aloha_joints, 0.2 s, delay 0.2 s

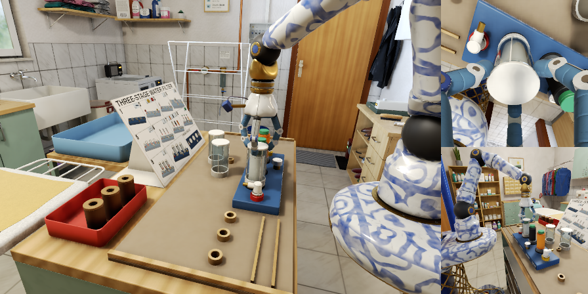R joints -52 25 -72 117 28 58 58, 432 -49 161, 0 0 -100, -4 -100 0, 51, tips 0 -34 146, 28 15 145, -30 17 146. Torso joints 558. Base. Camera 348 614 422, 26 -89 -37, -96 -28 2
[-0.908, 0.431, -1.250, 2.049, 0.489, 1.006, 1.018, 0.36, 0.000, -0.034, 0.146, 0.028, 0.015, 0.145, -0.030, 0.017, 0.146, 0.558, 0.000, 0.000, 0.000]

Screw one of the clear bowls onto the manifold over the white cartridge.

[-0.998, 0.599, -1.441, 2.055, 0.671, 1.105, 1.717, 0.25, 0.000, -0.015, 0.139, 0.002, 0.006, 0.134, -0.006, 0.000, 0.134, 0.558, 0.000, 0.000, 0.000]
